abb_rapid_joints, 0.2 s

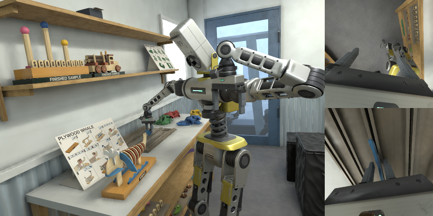R joints 90 116 -126 70 -76 57 -86, 72 -696 52, 0 0 -100, 57 -82 0, 26. L joints 162 84 -122 130 -58 115 -129, 248 328 390, 0 0 -100, 0 -100 0, 110. Torso joints 473. Base. Camera 845 876 553, -50 -85 -18, -85 52 -9
T_ROB_R: MoveAbsJ [89.6,116.1,-125.9,69.8,-75.5,56.5,-85.8], vmax, fine, tool0;
T_ROB_R: g_MoveTo 26.5;
T_ROB_L: MoveAbsJ [162.1,84.5,-122.5,130.2,-58.0,115.1,-128.9], vmax, fine, tool0;
T_ROB_L: g_MoveTo 110.0;
Set_torso [473.1];
Set_base [0.0,0.0,0.0];

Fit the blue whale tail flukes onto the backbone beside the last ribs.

T_ROB_R: g_MoveTo 0.0;
